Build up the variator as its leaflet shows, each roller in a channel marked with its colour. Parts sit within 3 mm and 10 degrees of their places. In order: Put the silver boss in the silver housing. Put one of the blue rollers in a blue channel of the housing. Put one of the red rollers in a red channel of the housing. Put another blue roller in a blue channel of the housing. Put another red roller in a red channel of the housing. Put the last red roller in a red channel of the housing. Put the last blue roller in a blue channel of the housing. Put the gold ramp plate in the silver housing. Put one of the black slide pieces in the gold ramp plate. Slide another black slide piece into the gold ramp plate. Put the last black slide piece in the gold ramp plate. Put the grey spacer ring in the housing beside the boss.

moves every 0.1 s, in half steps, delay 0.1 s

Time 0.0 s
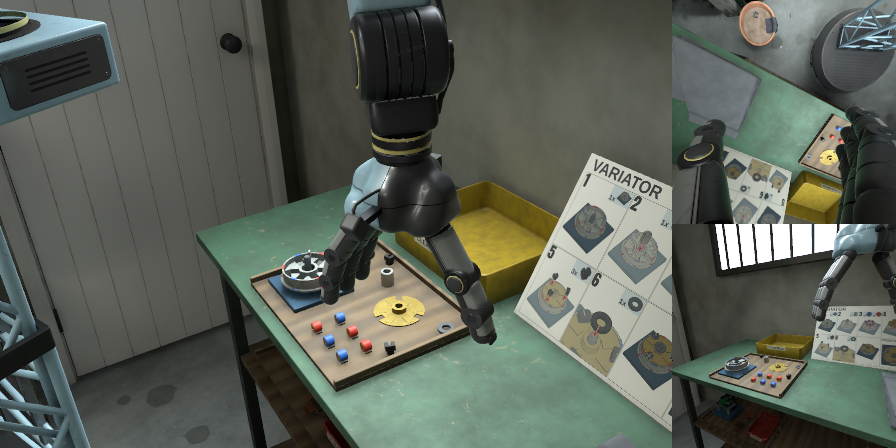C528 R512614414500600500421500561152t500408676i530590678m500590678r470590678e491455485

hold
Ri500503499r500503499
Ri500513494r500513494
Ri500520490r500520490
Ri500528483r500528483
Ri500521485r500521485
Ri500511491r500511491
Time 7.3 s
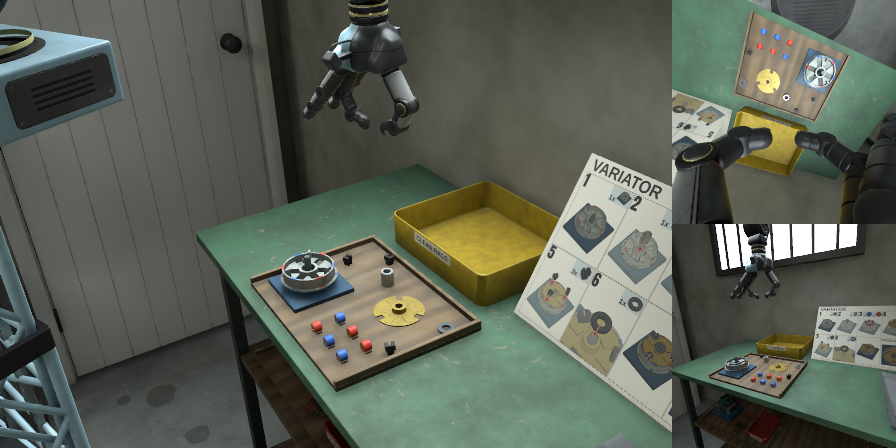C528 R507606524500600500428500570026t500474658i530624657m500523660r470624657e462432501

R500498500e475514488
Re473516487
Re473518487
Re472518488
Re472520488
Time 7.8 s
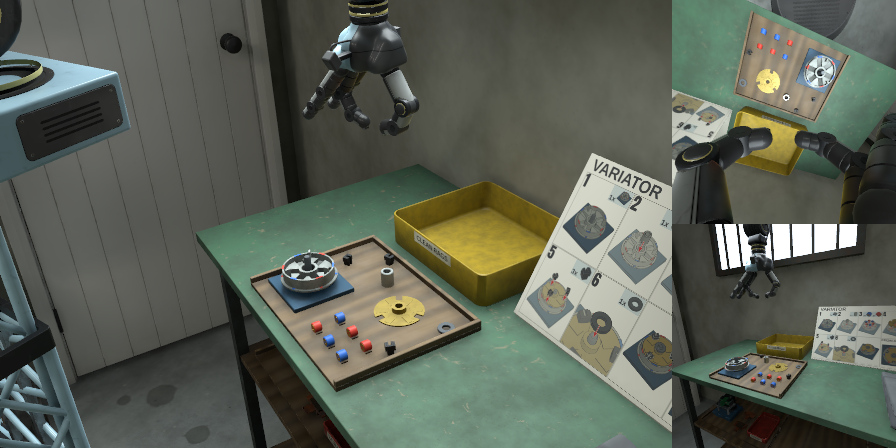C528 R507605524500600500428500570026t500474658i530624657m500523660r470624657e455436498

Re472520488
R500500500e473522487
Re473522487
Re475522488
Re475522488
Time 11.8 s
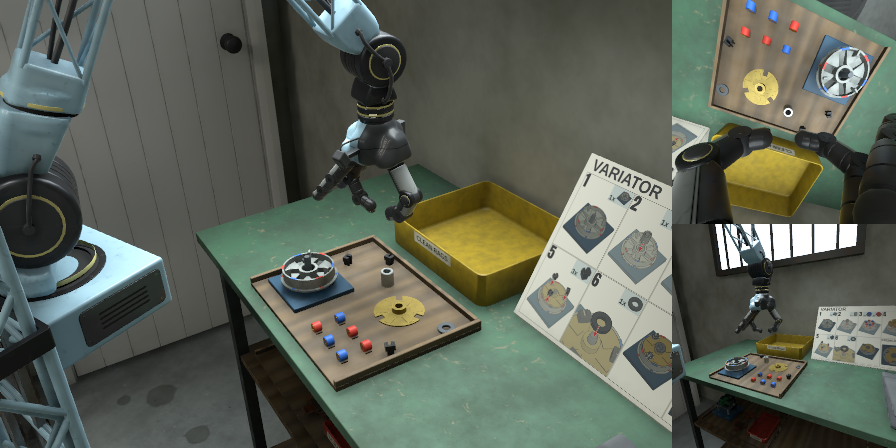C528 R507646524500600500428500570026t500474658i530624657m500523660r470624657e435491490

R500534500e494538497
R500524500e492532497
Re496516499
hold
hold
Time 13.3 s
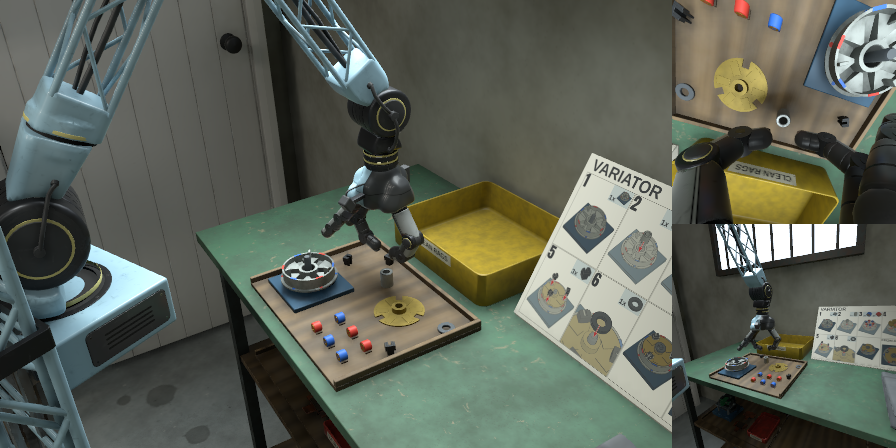C528 R508670530499600499431500573026t500474658i530624657m500523660r470624657e446507497

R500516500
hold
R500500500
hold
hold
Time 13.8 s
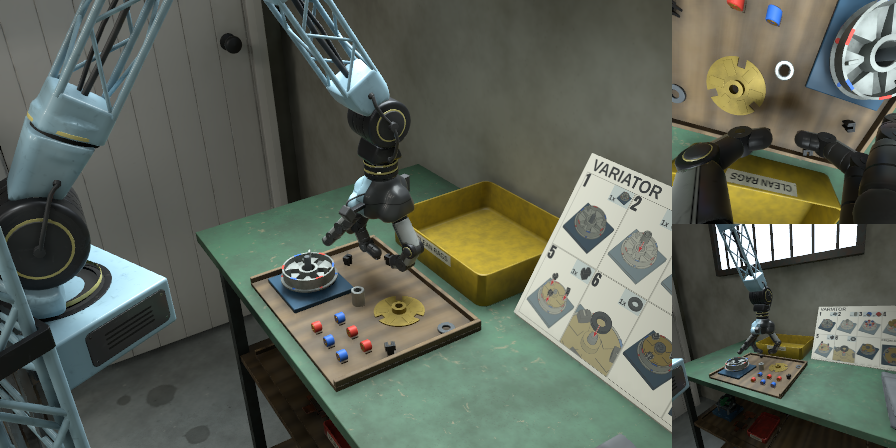C528 R508673530500600500431500573026t500474658i530624657m500523660r470624657e448510499

hold
R494494494500512500500
R489488489500526500500
R485488484501544501500
R482492481501558501500
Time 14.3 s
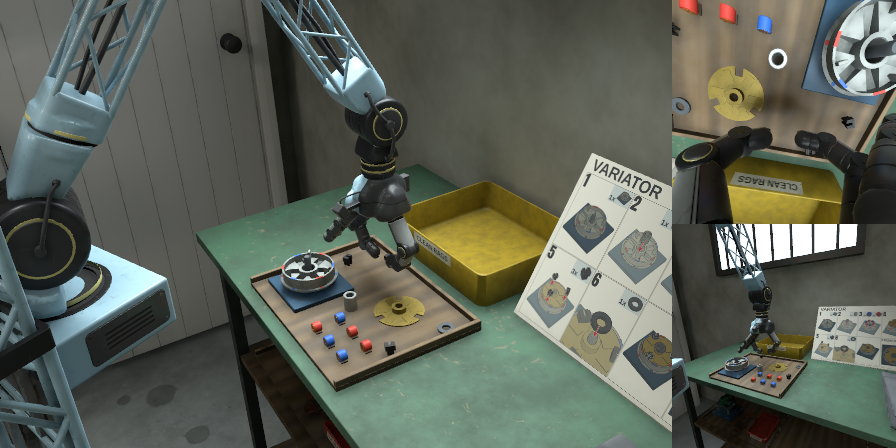C528 R507671528500600500441500581026t500474658i530624657m500523660r470624657e447508499

R482496481501566501500
R480498483503568500500
R482500481503568500500
R482500481501568501500
R482500481501568501500
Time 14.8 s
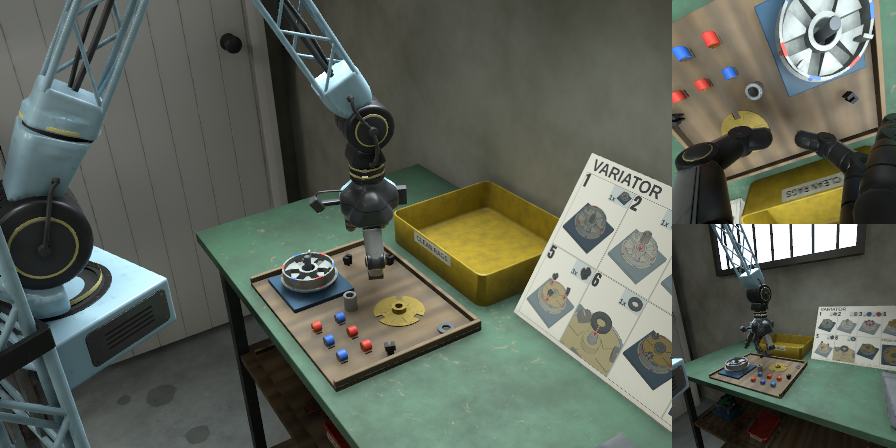C528 R502671523500600503500497600026t500474658i530624657m500523660r470624657e441505500

R482502484501564499500
R483506483501552499500
R485506487501542499500
R489508489500528500500
R490508493500516500500e497502511
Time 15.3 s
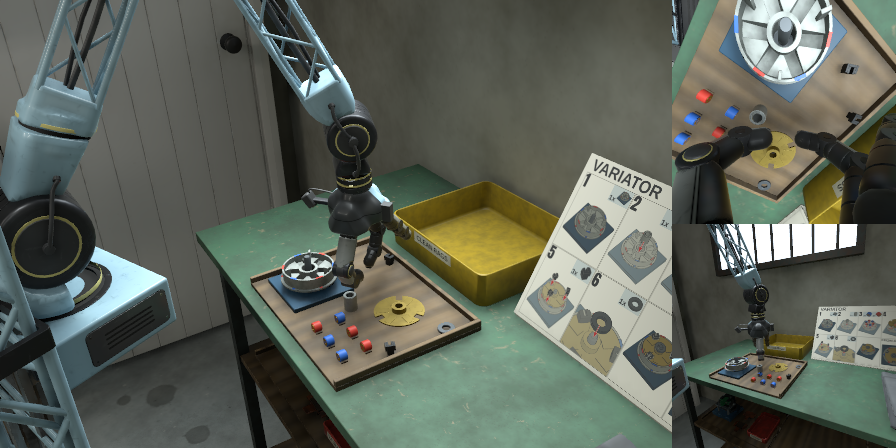C528 R498672519503600504549495587026t500474658i530624657m500523660r470624657e437504501

R496506496
hold
hold
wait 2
R487492484497500503500
R475486471493500504500
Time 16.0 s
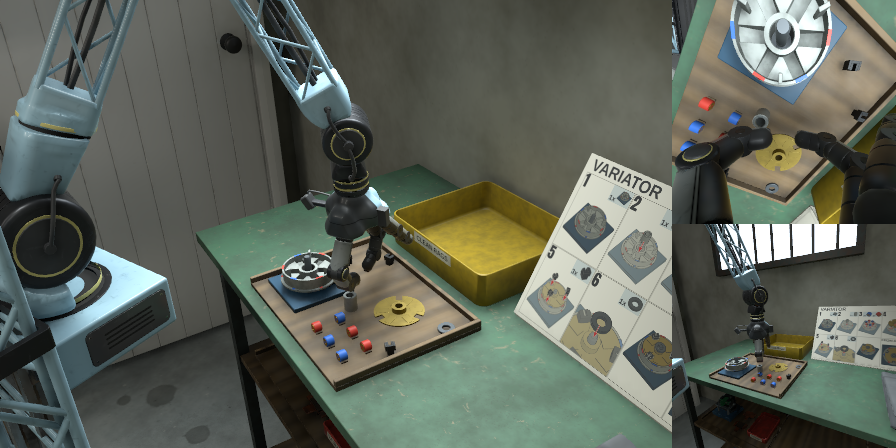C528 R497673519503600504552495585026t500474658i530624657m500523660r470624657e437504503

R474494470493500504500
R479510479
R490514487497500503500
hold
hold
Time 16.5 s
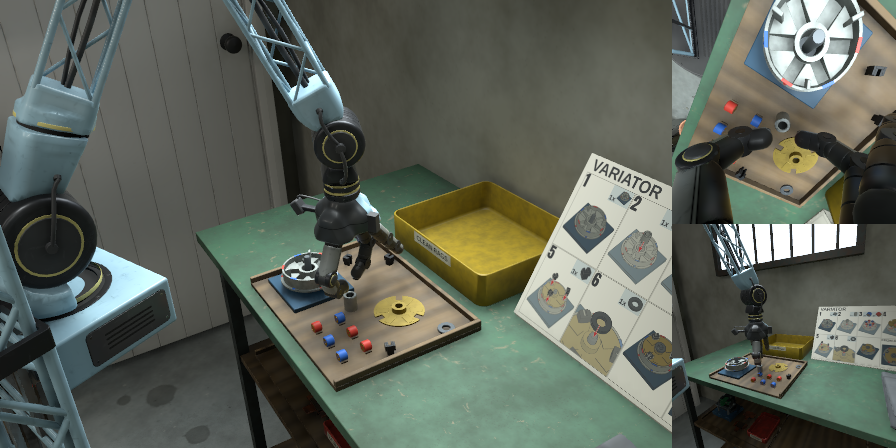C528 R491673512500600500553500585026t500474658i530624657m500523660r470624657e434503503

hold
hold
R500514503
R500528503
R500532500
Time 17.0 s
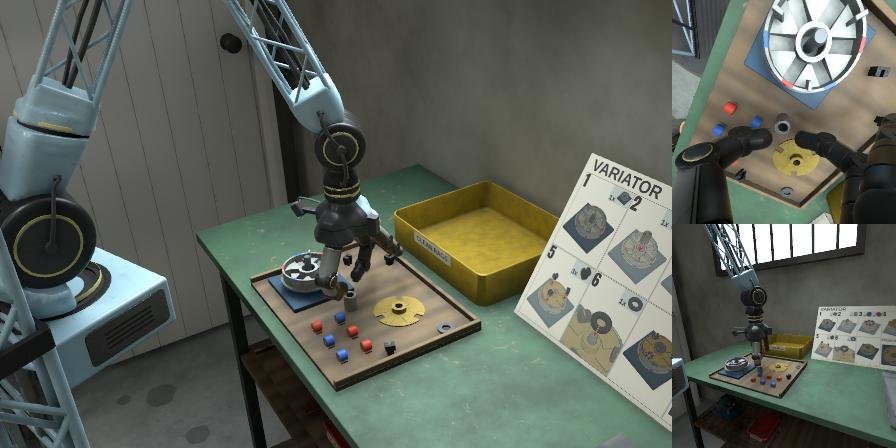C528 R491675513500600500553500585026t500474658i530624657m500523660r470624657e435504503

R500524500
R500512500
R500504500
hold
hold
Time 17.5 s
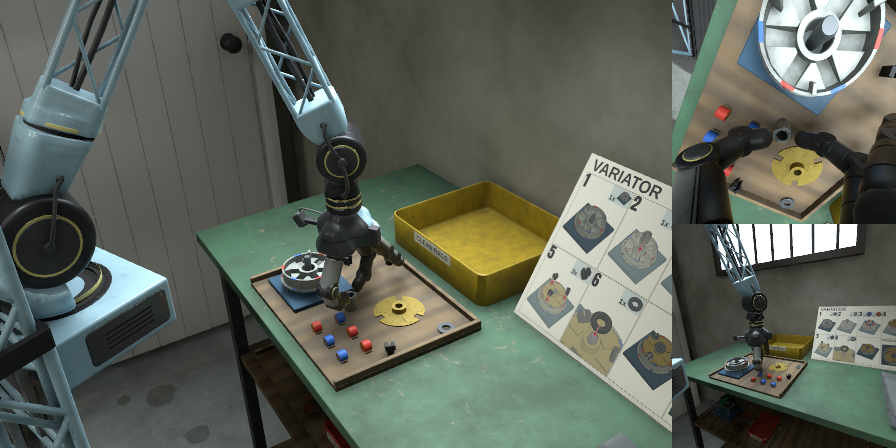C528 R491679513500600500553500585026t500474658i530624657m500523660r470624657e440506505

Rt500502500i500500499m500499501r500500499
Rt500505500m500496501
Rm500495500
Rt500504500m500495500
Rt500499500m500495500
Rm500499500
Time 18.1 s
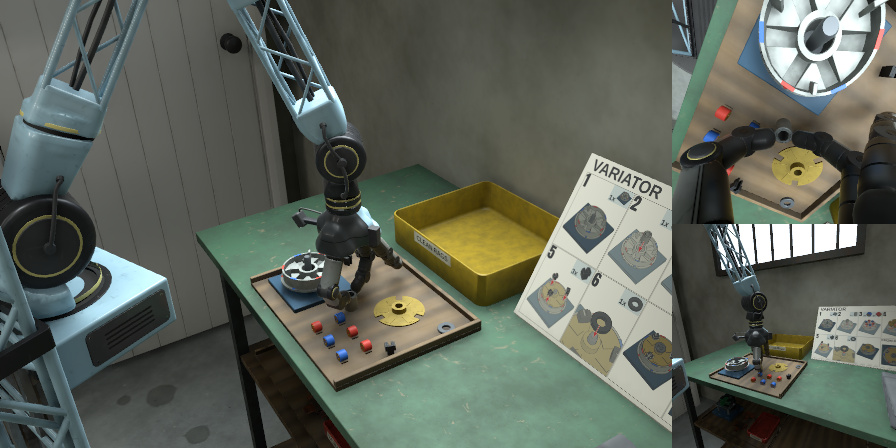C528 R491679513500600500553500585018t500478658i530619662m500519661r470619662e440506505

Rt500501499i500504496m500497498r500504496
Rt500503498i500501499m500496497r500501499
R500500500i500499500r500499500
Rt500503499i500499501m500496499r500499501
Rt500504499i500499500m500495499r500499500
Rt500504498i500499500m500494498r500499500
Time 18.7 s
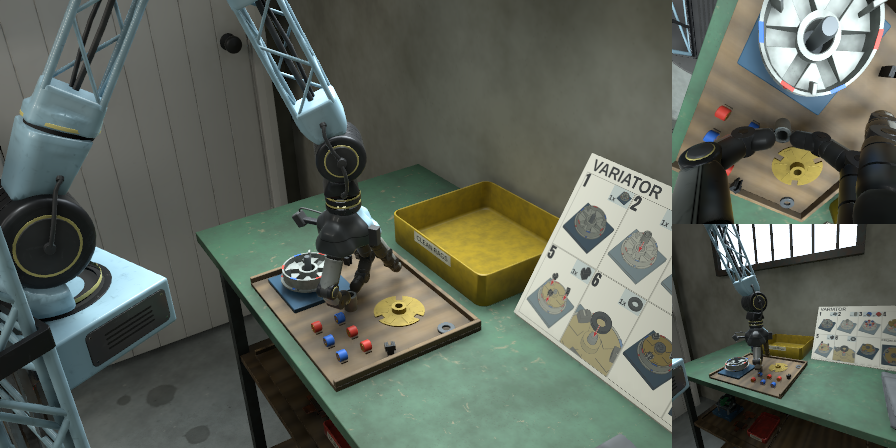C528 R491679513500600500553500585017t500477658i530615665m500517660r470615665e440506505

Rt500505498i500497502m500493497r500497502
R500498500t500506498i500492505m500492497r500492505
R500478500
R497454503i500492505r500492505
R481428518t500505497i500492505m500492496r500492505
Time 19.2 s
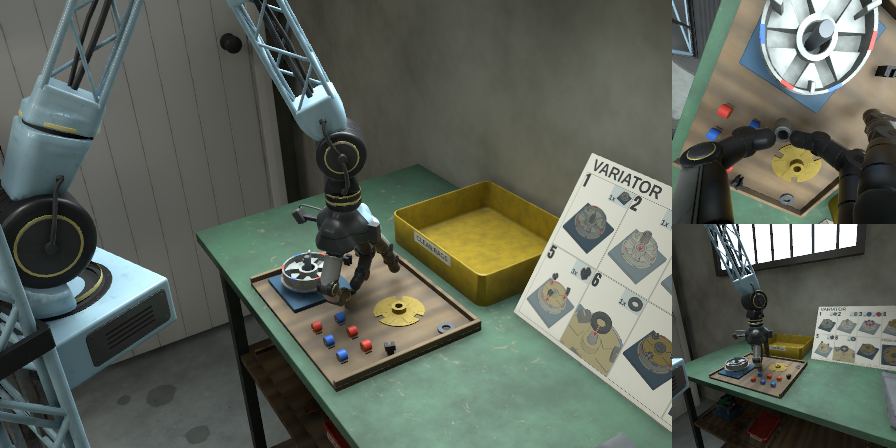C528 R492676513500600500553500585016t500478659i530607670m500517660r470607670e438505504

R466418534i500492505r500492505
R448428553
R437450564
R438476563
R447492552
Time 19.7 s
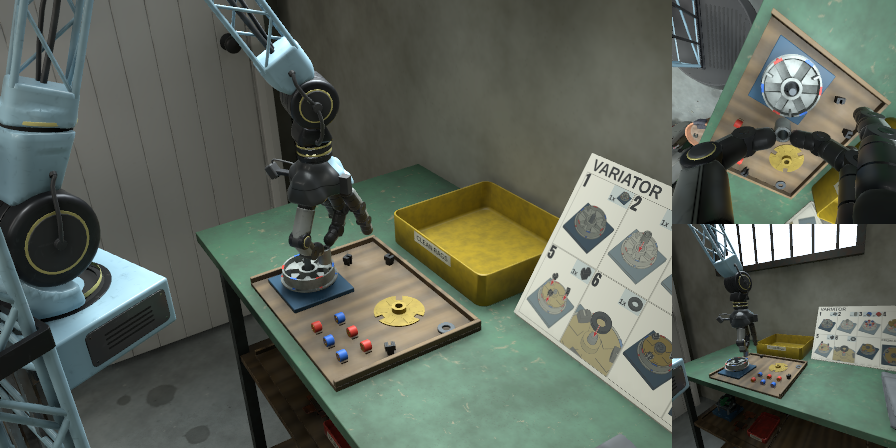C528 R479659525500600500553500585016t500478658i530599675m500517661r470599675e418496500

R463504536
R477508522
R490506510
R497502503500500500500
hold
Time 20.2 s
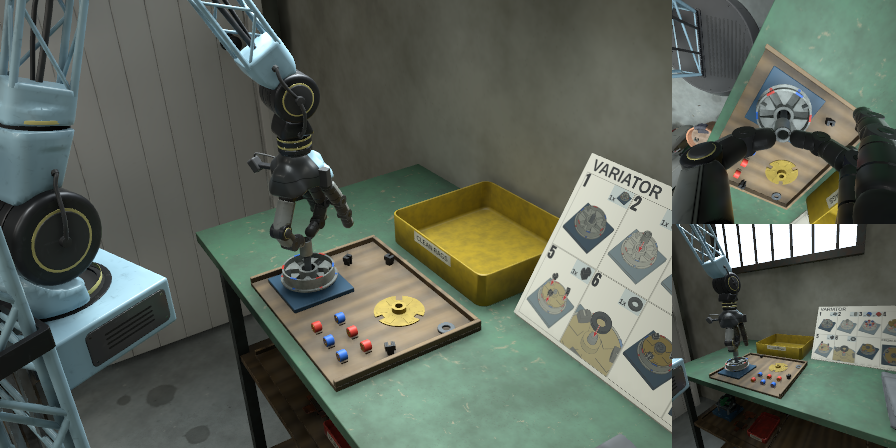C528 R472660532500600500553500585016t500478658i530598675m500517661r470598675e413495502

hold
R501500499
hold
hold
hold
R500500500503500500500
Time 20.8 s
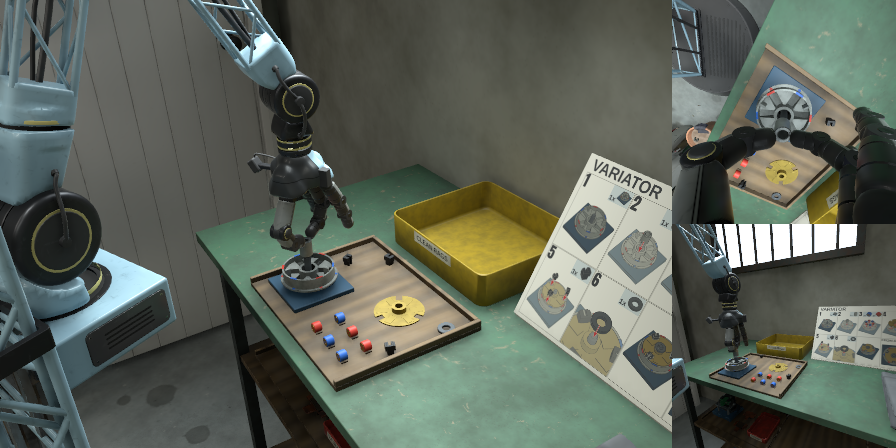C528 R472660532500600500553500585016t500478658i530598675m500517661r470598675e413495502

R503504500507500502500
R503506500508500503500
R501508499
R499508499
R500508500
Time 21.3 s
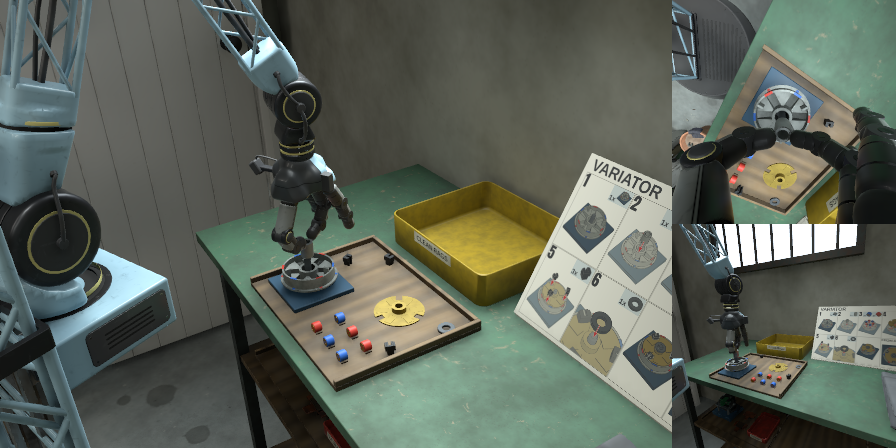C528 R473661532499600504553497585016t500478658i530598675m500517661r470598675e416496501

R500508500
R500508500
R500508500
hold
hold
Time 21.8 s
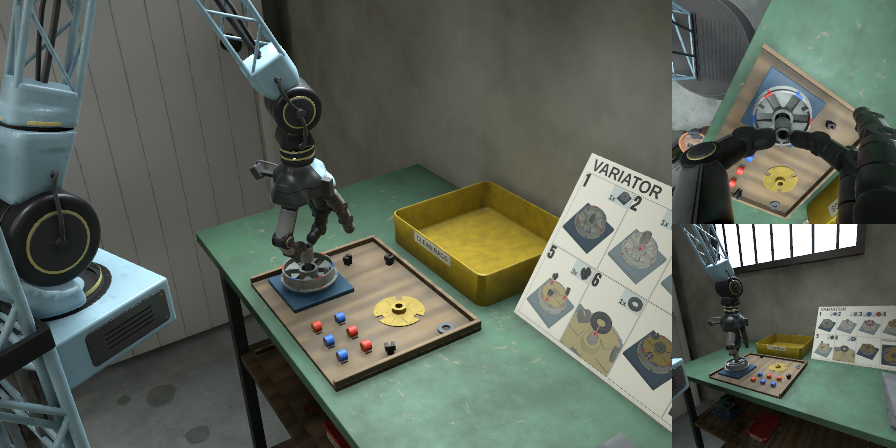C528 R473663532499600504553497585016t500478658i530598675m500517661r470598675e418496502

hold
R499512501
R499528501
R500536500
R501534499
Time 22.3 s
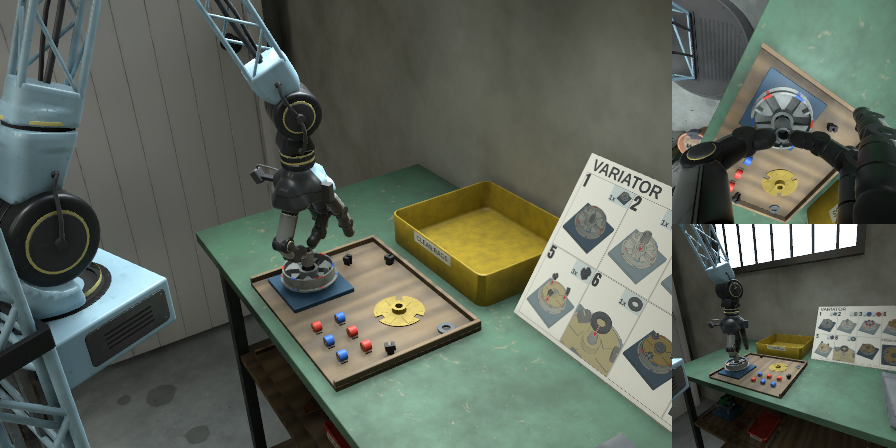C528 R472665532499600504553497585016t500478658i530598675m500517661r470598675e420498504

R501530499e521516521
R501526499
R500516500
hold
hold
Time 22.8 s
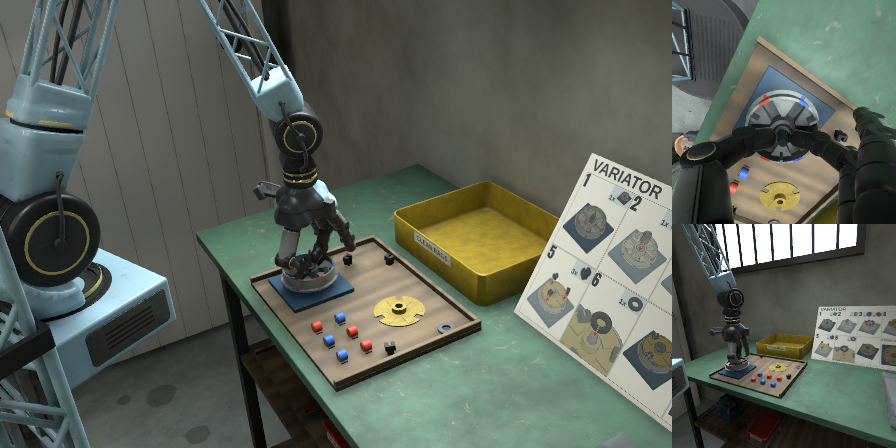C528 R472674532499600504553498585016t500478658i530598675m500517661r470598675e425501509

Rt500504498m500494497
Rt500501499m500498499
Rt500499500m500501500
hold
Rt500498500m500502500
hold
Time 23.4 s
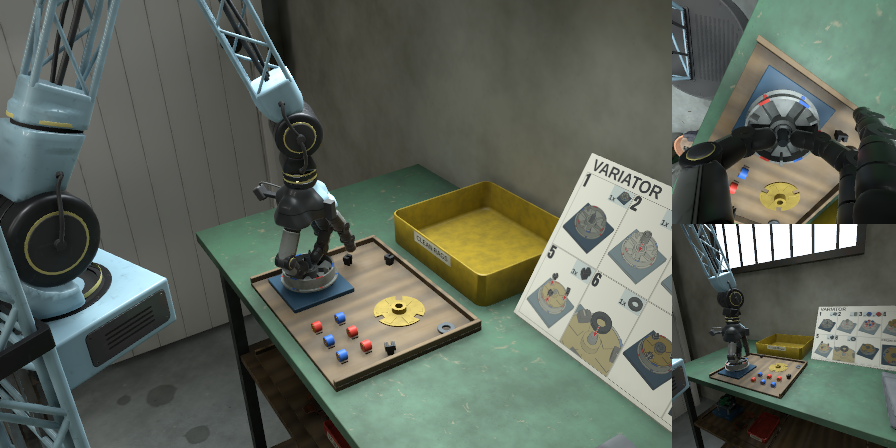C528 R472674532499600504553497585018t500477658i530598675m500518661r470598675e425501509

Rt500496500m500504500
Rt500496500m500503500
Rt500496500
Rt500497500
Rt500499500
Rt500501500
Rt500502500
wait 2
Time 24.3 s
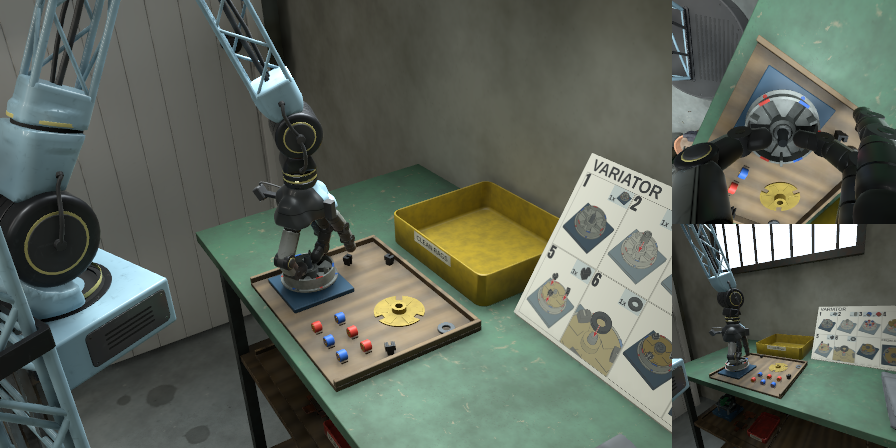C528 R472674532499600504553497585024t500474658i530598675m500521660r470598675e425501509

R500476500
R502452493500502500500
R510456453500510500500i500512493m500501500r500512493
R521476410497522500500t500502500i500526481m500498499r500526481
R527494387496534501500t500505500i500524483m500497499r500524483
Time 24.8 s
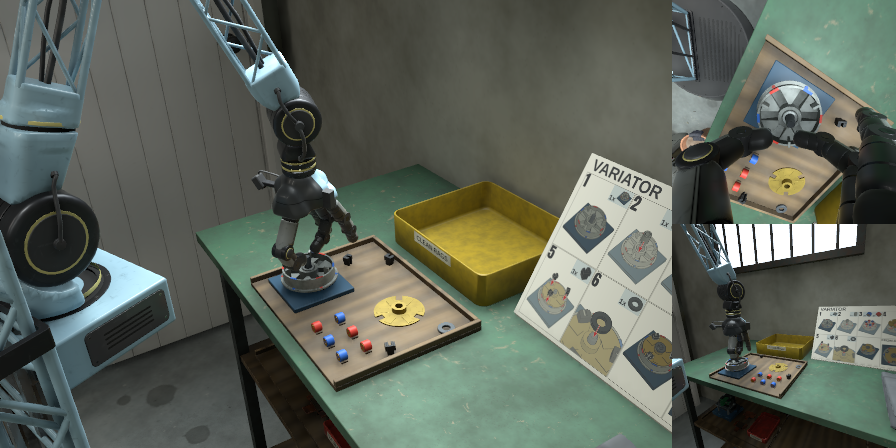C528 R474666525499600504557497582024t500474658i530605672m500522661r470605672e420498503

R526502386496542501500t500502499i500514489m500496498r500514489
R526512386494546500500t500501500i500505496m500499500r500505496
R525520389494544500500t500499500
R521528407496534499500t500501500i500499500m500498500r500499500
R517532425496524499500t500501500i500500499m500500501r500500499
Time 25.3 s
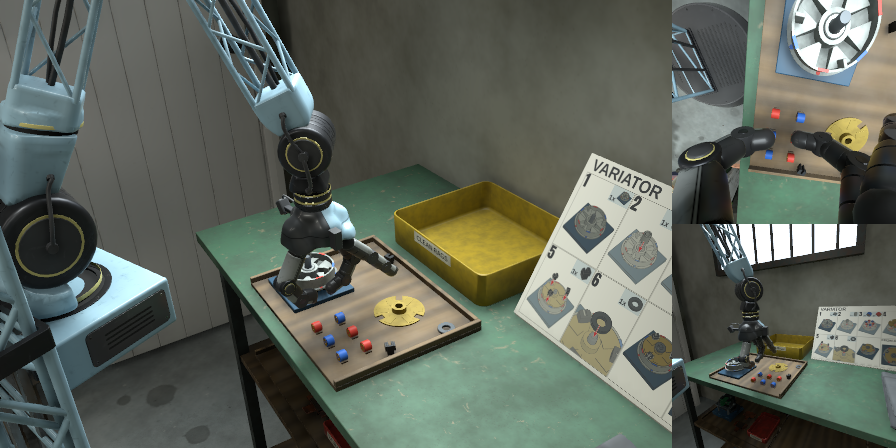C528 R481669495500600501583500555019t500477658i530624657m500519660r470624657e425497495

R510532453497514500500i500501499m500499500r500501499
R506528477497506500500t500503499i500499501m500496498r500499502
R502516493t500502500i500501500m500501500r500501500
Rm500501501
hold
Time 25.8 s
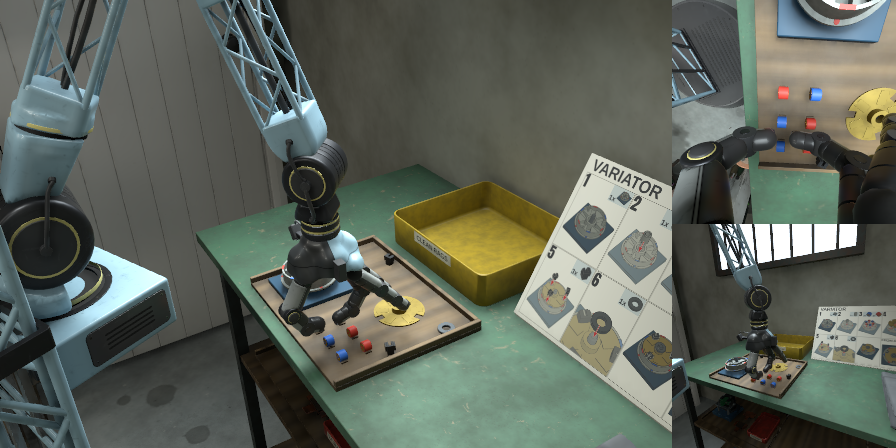C528 R483675487500600500588501547014t500479657i530624658m500516659r470624658e435501494

R500500500
hold
hold
R500516497
R500530497500502500500
R500530497
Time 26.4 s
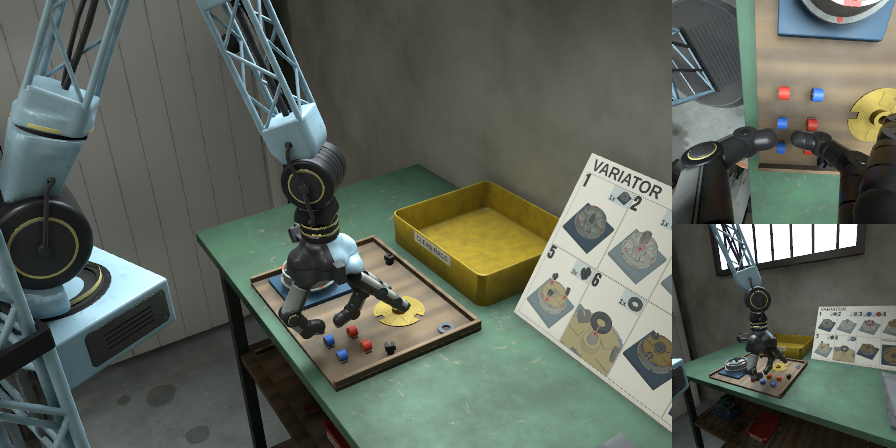C528 R483676486500600499588500548016t500479657i530625657m500518660r470625657e436502494

R499522499
R500512500
hold
hold
Rt500501501m500498500
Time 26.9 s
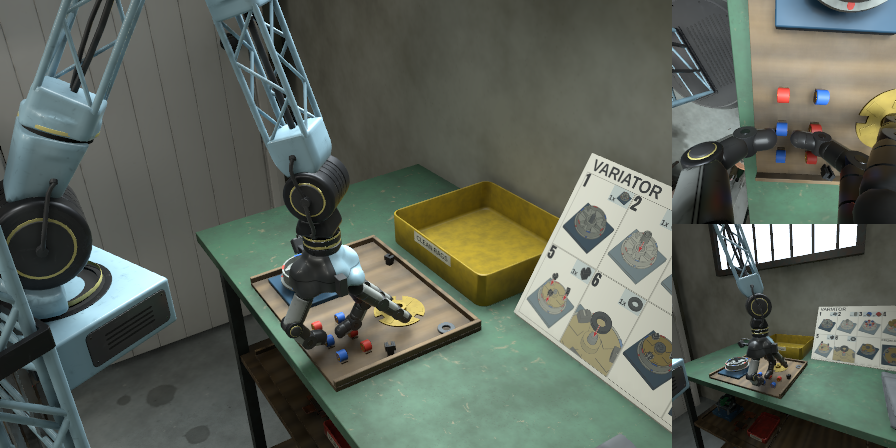C528 R483682486500600499588500547016t500479657i530625657m500518660r470625657e442505494

Rt500505501m500495500
Rt500505500m500495500
Rt500505500m500495500
Rt500499500m500495500
Rt500500499m500498499
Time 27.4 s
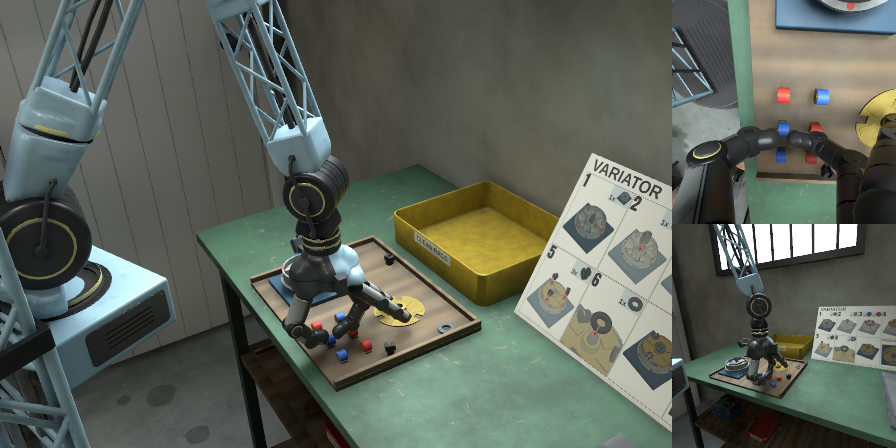C528 R483682486500600500588500547007t500483658i530625657m500514661r470625657e442504494

Rt500502498i500498502m500496497r500498502
Ri500495505r500495505
Rt500504498i500493506m500495497r500493506
Rt500505498i500492506m500494497r500492506
Ri500492506m500493497r500492506
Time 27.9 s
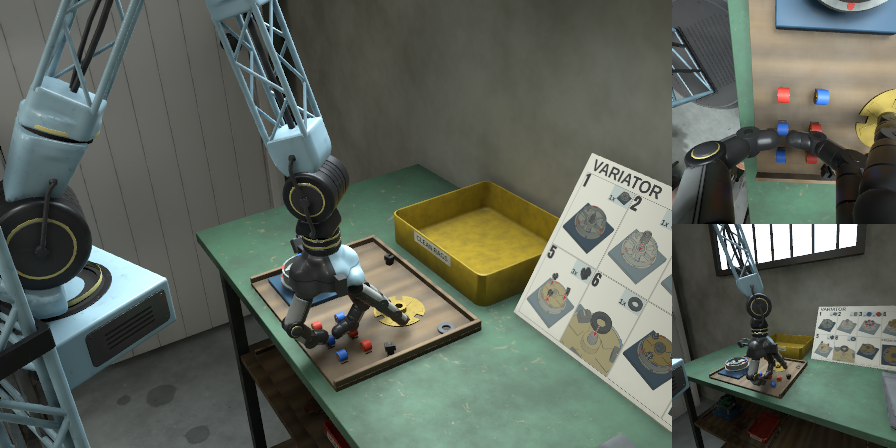C528 R483682486500600499588500547007t500483658i530619662m500513660r470619662e442504494

Rt500506497i500492506r500492506
Ri500492505m500492496r500492505
R500496500t500505497i500492505r500492505
R499478501i500492505r500492505
R497454506i500492505r500492505
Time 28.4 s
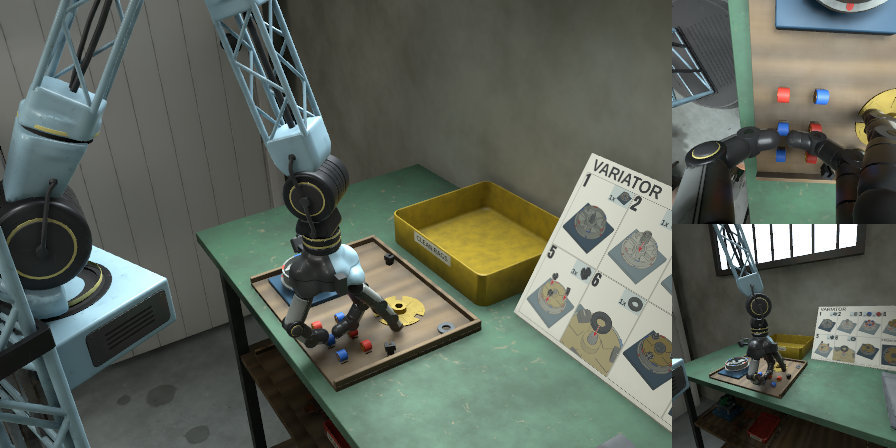C528 R483681486500600499588500547007t500483658i530607670m500513660r470607670e441504494

R491432528504500501500
R487422555507500502500
R481434580510498502500
R475452597514498503500
R473472607516498504500
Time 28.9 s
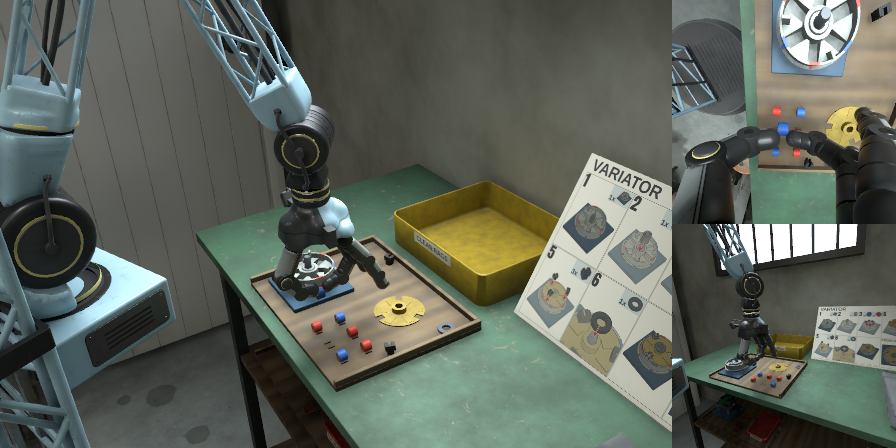C528 R479664500499600506588498547006t500483658i530600675m500513660r470600675e422496492

R470484610516500504500
R470500610516500504500e494502523
R472510606514498503500
R478522592511498503500
R482530570510500502500
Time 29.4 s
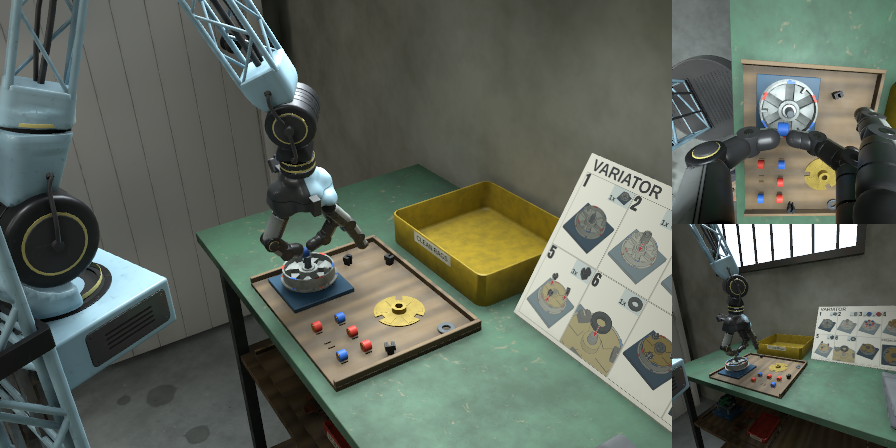C528 R472662528496598517588495548006t500483658i530600675m500513660r470600675e417495496

R491532542507500502500
R494528520
R498516507
R499506501
hold
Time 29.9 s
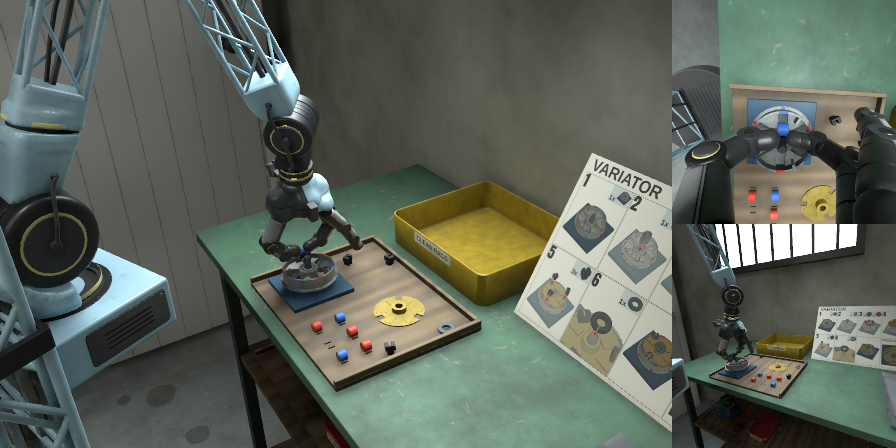C528 R470669536495598520588494548006t500483658i530600675m500513660r470600675e423498502

hold
hold
R501506501
R500512503
R500516503
R500514500
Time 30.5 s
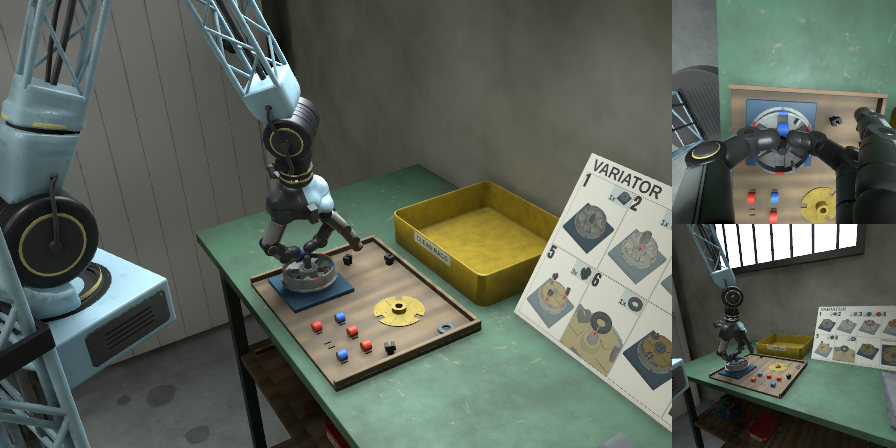C528 R470670537496598521588494548006t500483658i530600675m500513660r470600675e425499502

R500512500
R500508500
R499504499
R497502497
R496502499
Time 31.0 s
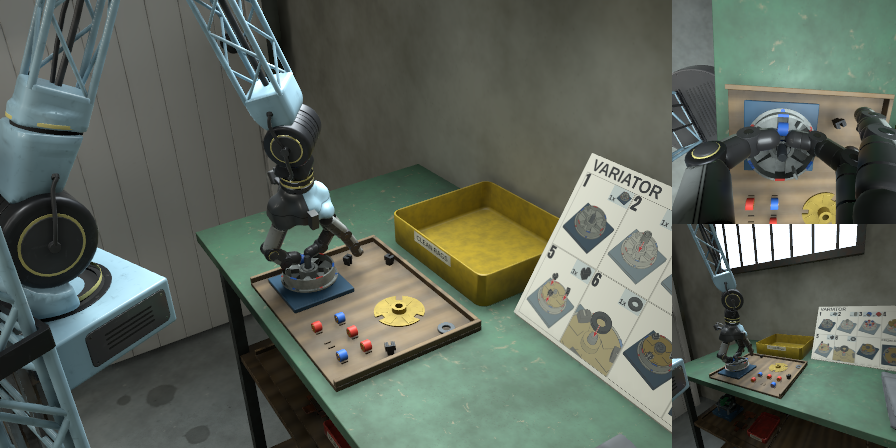C528 R469673537496598521588494548007t500483658i530600675m500513660r470600675e428500503

R496500499
hold
R499502499t500504498m500495498r500499500
R500502500m500494497
R501502501t500505497m500493497r500499500
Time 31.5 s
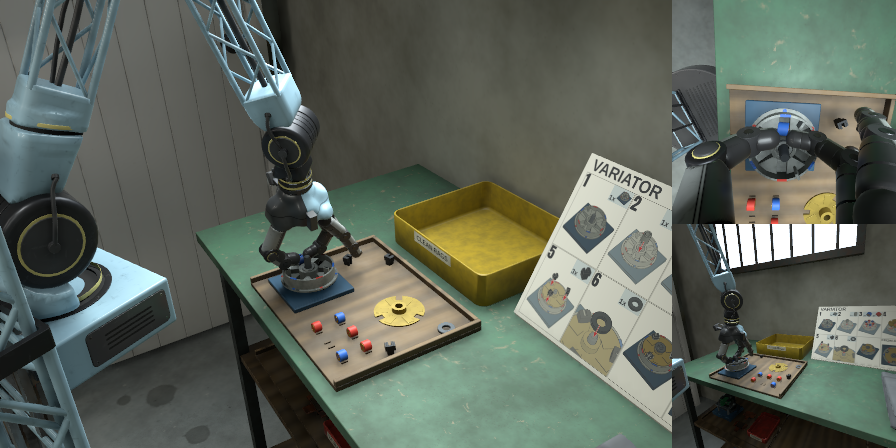C528 R469673536496598521588494548007t500483658i530600675m500513660r470599675e428500503

Rm500492496r500497501
R504500501t500504498m500495498
Rt500503498i500501499m500497498r500501499
R501500501i500504497r500506497
Rr500508496
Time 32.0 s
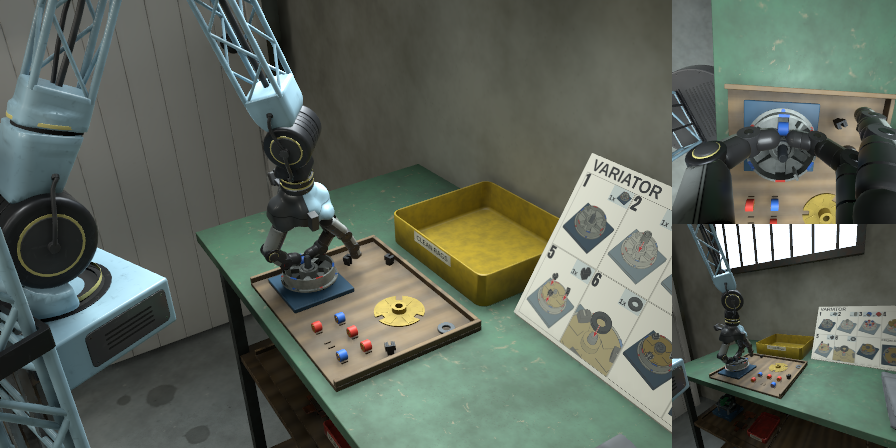C528 R470673537495598521588494548006t500483658i530600675m500513660r470596675e428501503

Ri500505497m500496498r500507496
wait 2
Rt500501499m500498499
Rt500501500i500499501m500499500r500499501
Rt500499500m500501500
hold
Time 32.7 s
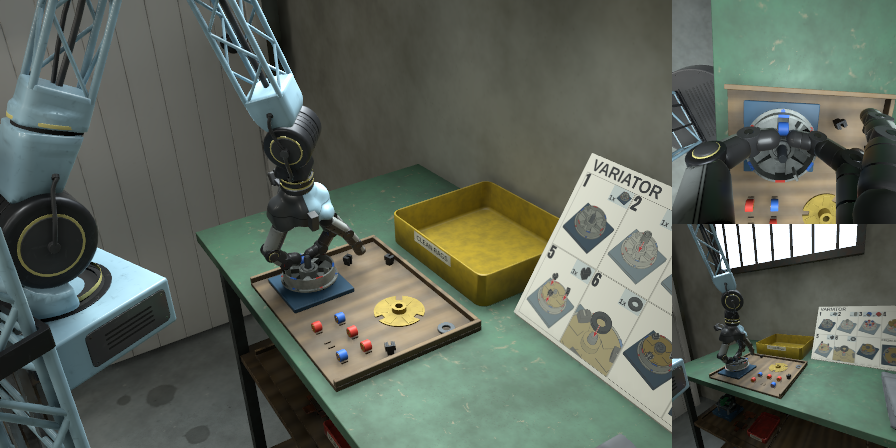C528 R470673537496598521588494548007t500483658i530605671m500513660r470605671e428501503

Rt500498500m500502500
Rt500498500i500499500m500503500
Rt500498500m500504500
Rm500504500
hold
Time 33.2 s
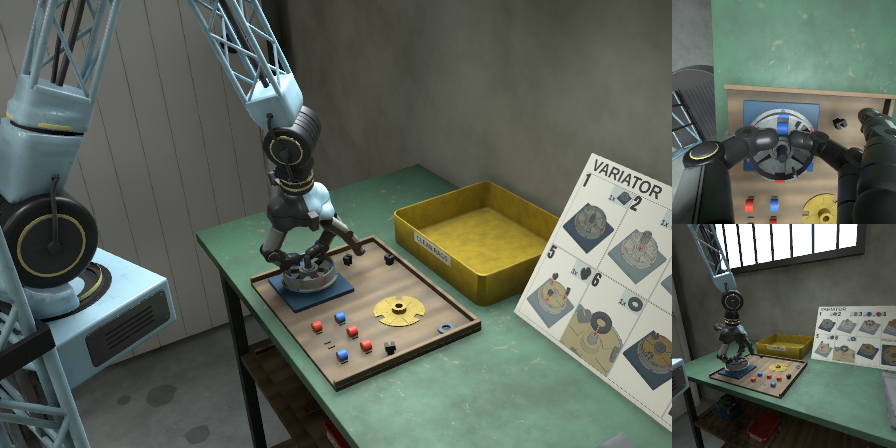C528 R470673537496598521588494548012t500481658i530603672m500516660r470604672e428501503

hold
Rm500502501
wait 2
R501480496m500501501
R503460486
R508456453496500499500i500508495r500507495
R514466420489500497500t500499500i500514491m500501500r500514491
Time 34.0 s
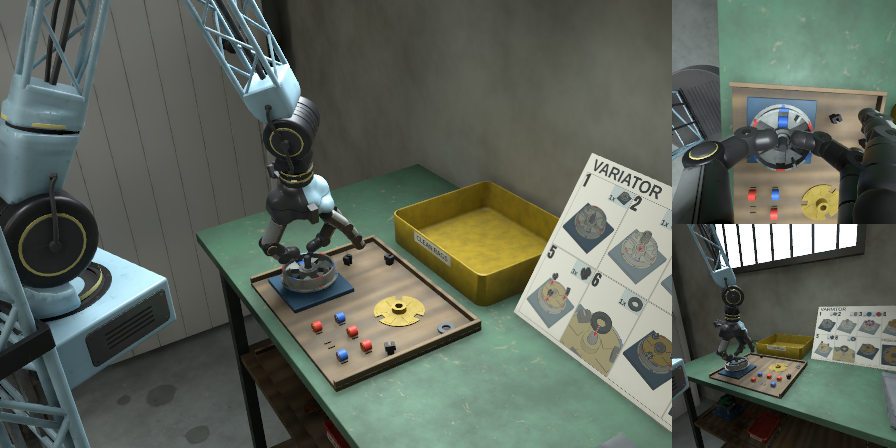C528 R470668534496598521588494548015t500480658i530604672m500518661r470604672e424498501

R520482400483502497500i500515490m500500499r500515490
R520496394480502497500i500512491r500512491
R521512396480500497500i500508494r500507494
R520524403482500498500i500505496r500505496
R514536420484502498500i500503497
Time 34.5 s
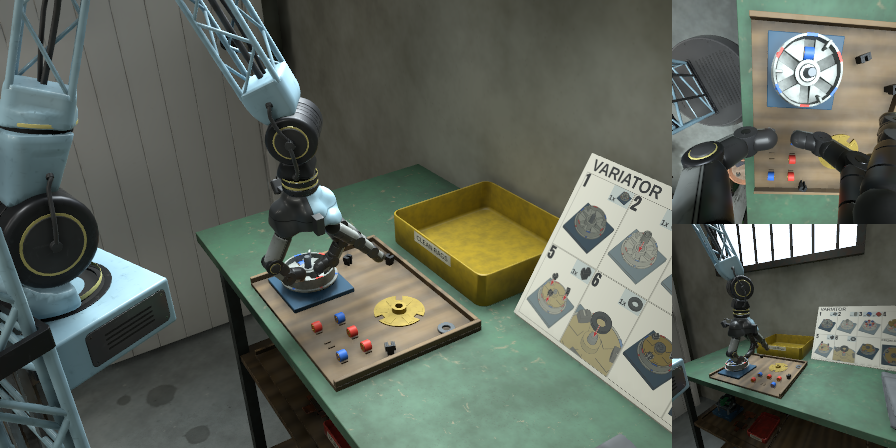C528 R475666508499600507588498548015t500480658i530623659m500518660r470622659e420495495

R511544442487500498500
R508540465
R503530483496500499500
R500516494
hold
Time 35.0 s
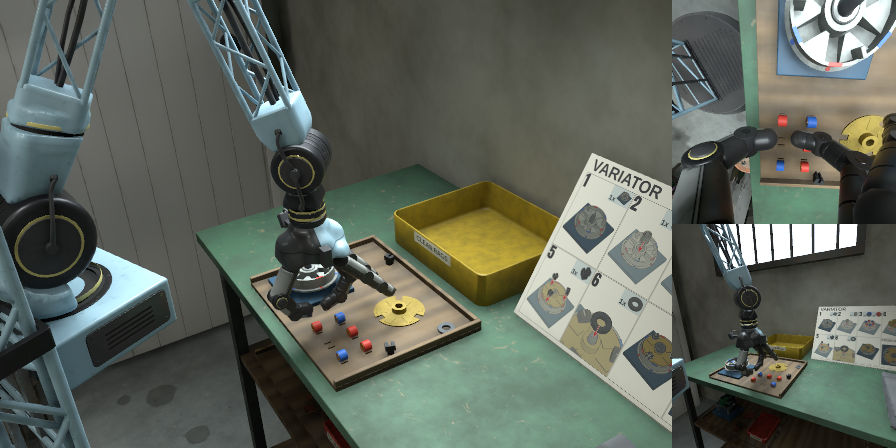C528 R477675496500600500588500547015t500480658i530624657m500518660r470624657e430500498

hold
R499500499
hold
hold
hold
R500516500
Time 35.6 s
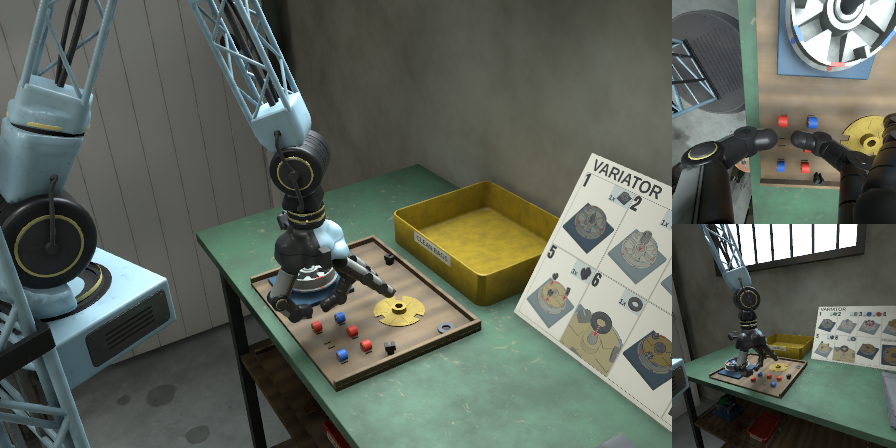C528 R477675496500600500588500547015t500480658i530624657m500518660r470624657e431500499

R500530500
R501532499
R499522499
R497512500
hold
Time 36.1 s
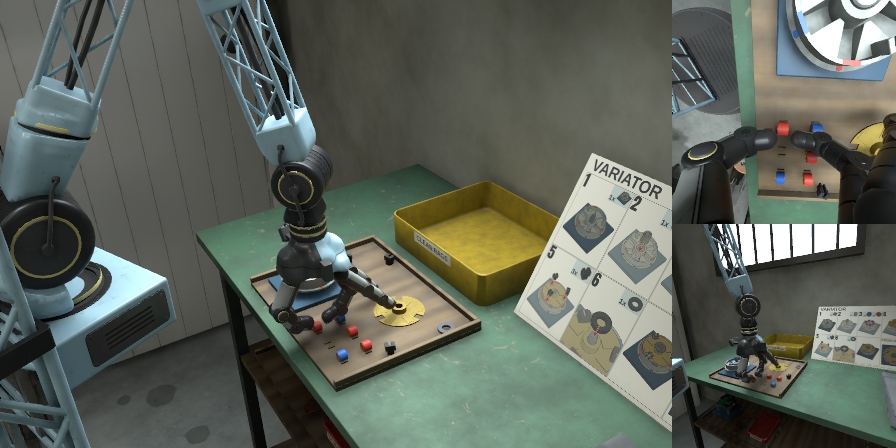C528 R477682496500600500588500547015t500480658i530624657m500518660r470624657e437504499

hold
Rt500502500m500499500
Rt500505500m500495500
hold
Rt500504500m500495500
